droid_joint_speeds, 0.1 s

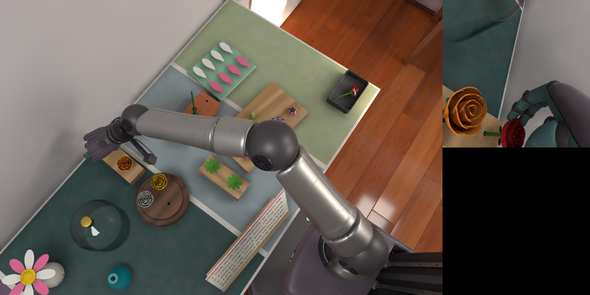R joints 4 56 20 61 20 31 -93, 765 148 95, 40 -13 -91, 31 95 0, 36, tips 15 20 124, 24 71 126, 6 73 125, -10 40 64, -22 39 57. Torso joints 674. Base. Camera 314 212 1076, 17 -25 -95, -82 -58 1

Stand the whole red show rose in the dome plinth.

[-0.02, -0.13, -0.04, -0.05, -0.03, 0.15, 0.12, 0.78, 0.000, 0.000, 0.000, 0.000, 0.000, 0.000, 0.000, 0.000, 0.000, 0.000, 0.000, 0.000, 0.000, 0.000, 0.000, 0.000, 0.000, 0.000, 0.00]
